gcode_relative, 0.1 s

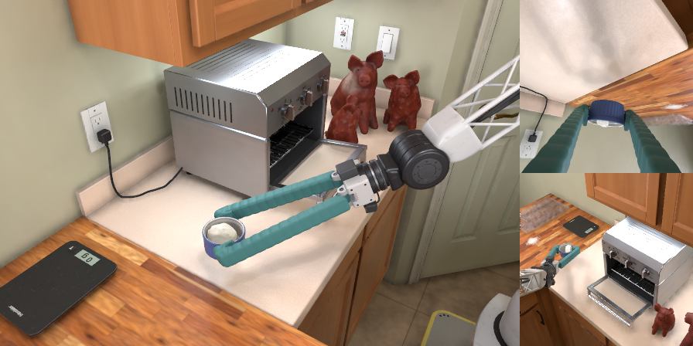R 733 509 1037, 73 54 -41, -60 80 0, 89. Camera 316 1033 1641, 45 -70 -56, -84 -54 0

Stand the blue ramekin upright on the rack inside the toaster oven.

G91 G1 X-7.5 Y-21.5 Z3.9 A0.2 B0.2 C-1.8 S80.6
